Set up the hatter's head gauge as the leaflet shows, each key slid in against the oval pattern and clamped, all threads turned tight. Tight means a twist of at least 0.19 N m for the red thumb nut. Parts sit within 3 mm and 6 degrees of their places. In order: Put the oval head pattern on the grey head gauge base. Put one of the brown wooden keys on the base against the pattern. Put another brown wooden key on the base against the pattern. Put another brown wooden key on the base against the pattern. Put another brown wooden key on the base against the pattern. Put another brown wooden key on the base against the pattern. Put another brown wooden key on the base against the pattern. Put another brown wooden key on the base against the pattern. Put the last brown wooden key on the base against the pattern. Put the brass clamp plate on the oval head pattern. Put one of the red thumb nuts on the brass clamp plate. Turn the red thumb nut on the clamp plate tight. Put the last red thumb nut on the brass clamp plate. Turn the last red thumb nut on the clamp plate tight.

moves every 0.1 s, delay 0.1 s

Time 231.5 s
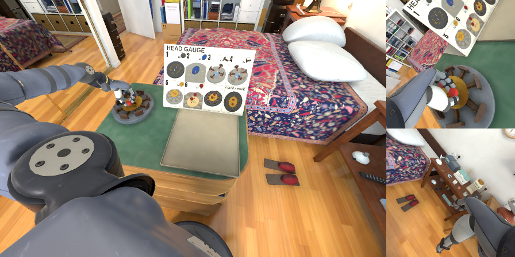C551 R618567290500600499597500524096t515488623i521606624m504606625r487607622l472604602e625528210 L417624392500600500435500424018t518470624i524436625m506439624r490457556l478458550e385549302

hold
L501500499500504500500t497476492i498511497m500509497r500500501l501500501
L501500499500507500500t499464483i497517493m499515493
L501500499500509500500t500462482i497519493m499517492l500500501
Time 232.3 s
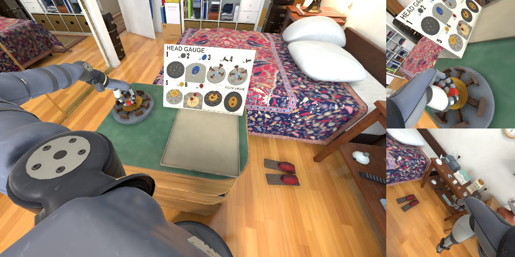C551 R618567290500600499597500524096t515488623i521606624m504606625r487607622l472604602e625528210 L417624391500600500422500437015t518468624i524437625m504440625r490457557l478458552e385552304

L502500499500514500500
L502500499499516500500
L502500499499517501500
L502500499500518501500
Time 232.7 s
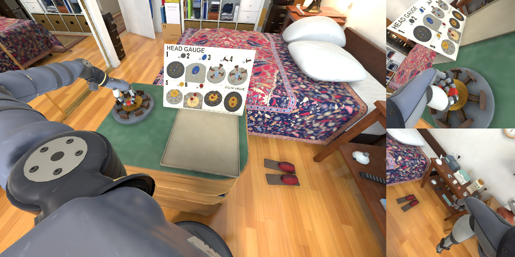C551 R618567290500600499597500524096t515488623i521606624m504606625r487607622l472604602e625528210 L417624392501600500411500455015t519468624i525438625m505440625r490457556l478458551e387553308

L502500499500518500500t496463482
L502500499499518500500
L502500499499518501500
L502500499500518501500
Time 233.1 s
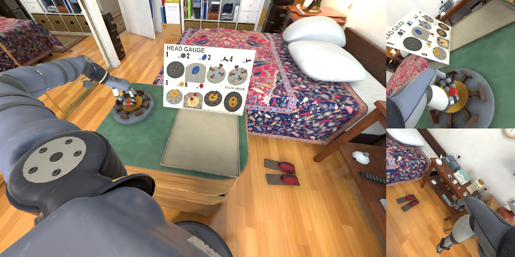C551 R618567290500600499597500524096t515488623i521606624m504606625r487607622l472604602e625528210 L417624392500600500402500479015t519468624i525438625m504440625r490457556l478458551e391554314

L501500498500519500500
L501500498499519500500t493463481
L501500498499518501500
L501500498500518501500t491463481
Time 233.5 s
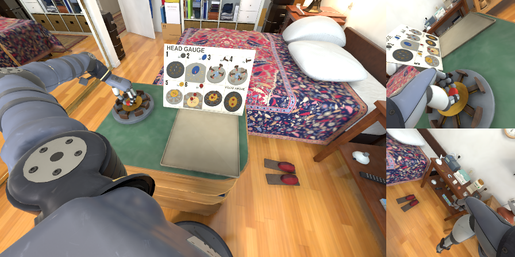C551 R618567290500600499597500524096t515488623i521606624m504606625r487607622l472604602e625528210 L417624392501600500400501505014t522468624i525438625m504441625r490457556l478458551e396555321

L501500498500519500500
L501500498499519501500t489464481
L501500498499518501500
L501500498499512501500
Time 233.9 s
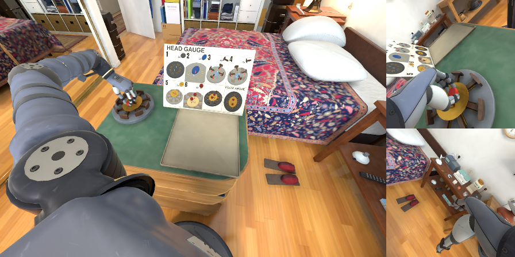C551 R618567290500600499597500524096t515488623i521606624m504606625r487607622l472604602e625528210 L417624392500600500405500530013t522468624i525437625m504442624r490457556l478458551e402555327

hold
hold
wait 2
L500499499500500500500
hold
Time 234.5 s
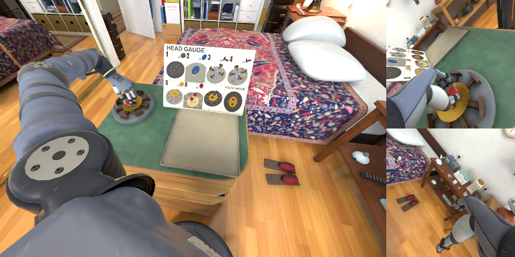C551 R618567290500600499597500524096t515488623i521606624m504606625r487607622l472604602e625528210 L418624392500600500407500536013t523468624i525437625m504442624r490457556l478458551e405556330

hold
hold
L500499500500500500500
hold
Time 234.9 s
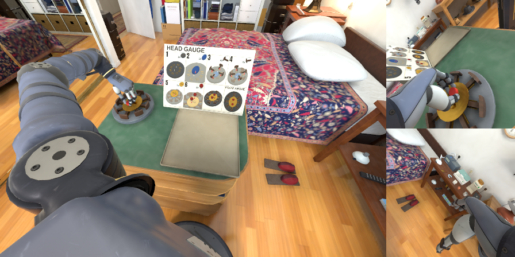C551 R618567290500600499597500524096t515488623i521606624m504606625r487607622l472604602e625528210 L417624392501600500406501535013t522467624i525437625m504442625r490457556l478458551e405556330

hold
hold
L501500498t493473489i497514495m501511495
L501500497500502501500t496492498i499504499m501503499
L501500497499503501500t500501500i500499500m500499500
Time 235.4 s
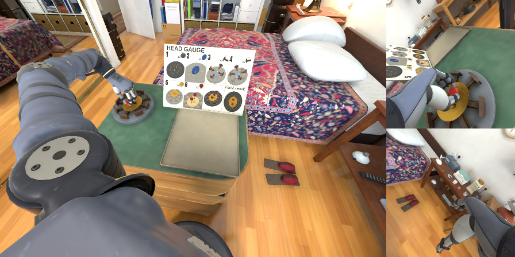C551 R618567290500600499597500524096t515488623i521606624m504606625r487607622l472604602e625528210 L417624392501600500406501534013t523468624i525437625m504442625r490457556l478458551e405556330

L500500497t499502500i501497500m500497500
L499499497t498502499i501496500m500496500
L499497498500501500500t498503499i500495500m500494500
L500492500t495513500i499488500m501484500r500500503l500501501
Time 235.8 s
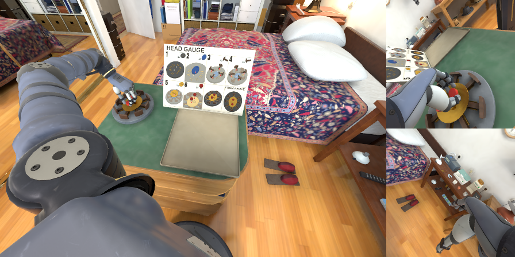C551 R618567290500600499597500524096t515488623i521606624m504606625r487607622l472604602e624528210 L417624391500600500407500537020t523471624i525434625m504439625r490457556l478458551e405556330

L500485500t494520501i499480501m501477500r500502506l501502505
L498474499500495501500t494516500i499485500m502482500r500504505l501501504
L496466497500490500500t496508500i499494500m501492500r500502505l501501506
L491472494500481500500r500499503
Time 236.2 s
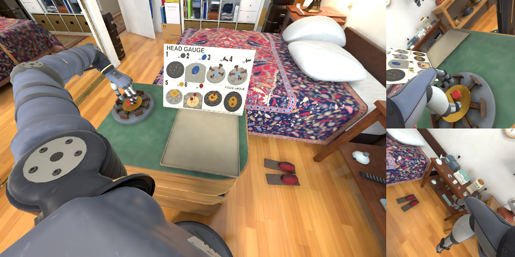C551 R618567290500600499597500524096t515488623i521606624m504606625r487607622l472604602e624528210 L417617391500600500406500534057t517488624i524416626m505417625r490459561l478460554e402555327

L487484492500473500500r500499503l500501504
L486490492500470500500m501500500r500500502l500500502
L487491492500470500500l500500501
L487491492500470500500r500501501e479505463
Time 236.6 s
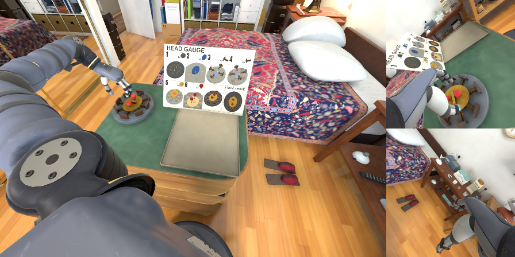C551 R618567290500600499597500524096t515488623i521606624m504606625r487607622l472604602e625528210 L412608388500600500400500499060t515490624i523416625m506416625r490459565l478461559e391554315

L487491491500470500500e480503462
L487491491500470499500e483499463
L487491491500470499500e486498465
L487491492500470500500
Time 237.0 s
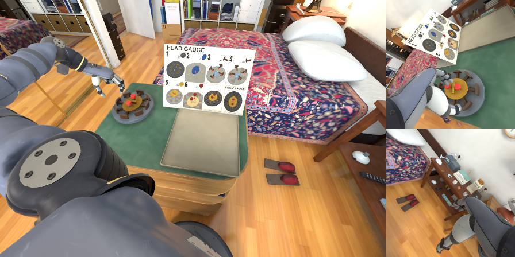C551 R618566290500600499597500524096t515488623i521606624m504606625r487607622l472604602e625528210 L407604385500600500411500455060t515490624i523416625m507416625r490460566l478461559e383554299

L487491492500470500500
L487491492500470500500
L487491492500470500500
L489492493500473500500
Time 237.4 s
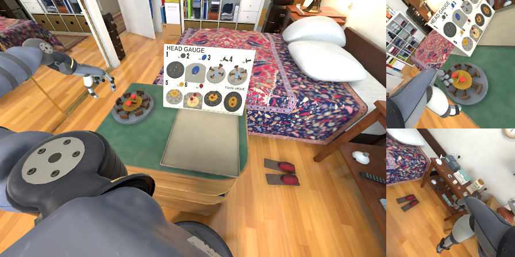C551 R618567290500600499597500524096t515488623i521606624m504606625r487607622l472604602e625528210 L401600381500600500440500420060t515490624i523416625m507416625r490460566l478461559e379551285

L491493494500478500500
L493496496500485500500
L496497497500490500500
L498499499500494500500
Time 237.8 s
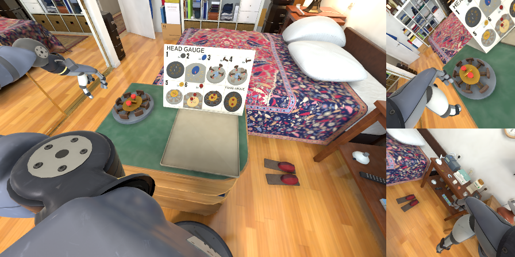C551 R618567290500600499597500524096t515488623i521606624m504606625r487607622l472604602e624528210 L397597378500600500470500405060t515490624i523416625m507416625r490460566l478461559e378545278

hold
L500500499
L500499499500500500500
hold
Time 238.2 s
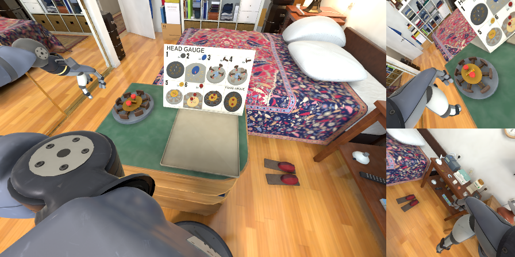C551 R618567290500600499597500524096t515488623i521606624m504606625r487607622l472604602e625528210 L396597378500600500475500403060t515490624i523416625m507416625r490460566l478461559e378544277

L500500500
hold
hold
hold
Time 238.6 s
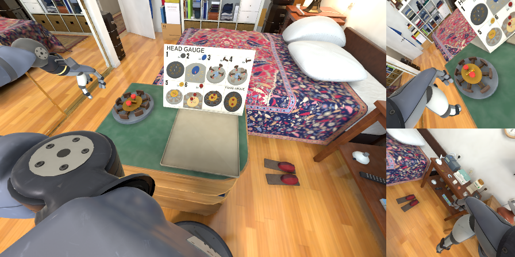C551 R618567290500600499597500524096t515488623i521606624m504606625r487607622l472604602e625528210 L396597378500600500475500403060t515490624i523416625m507416625r490460566l478461559e378544277

hold
hold
hold
hold
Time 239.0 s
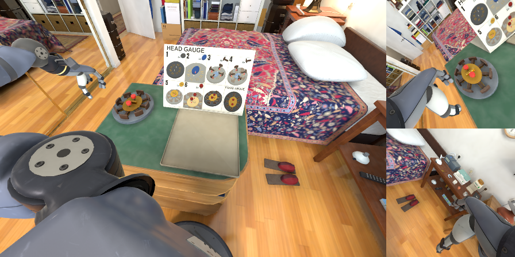C551 R618567290500600499597500524096t515488623i521606624m504606625r487607622l472604602e625528210 L396597378500600500475500403060t515490624i523416625m507416625r490460566l478461559e378544277

done
